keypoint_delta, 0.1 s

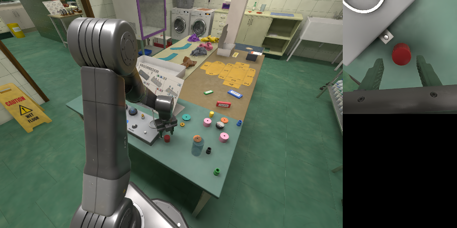R -29 633 469, -1 100 0, 93 1 36, 53. Base. Head -52 45. Camera 696, 0 71 71, 100 0 0

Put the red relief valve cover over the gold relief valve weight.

R502505500504501496501500503
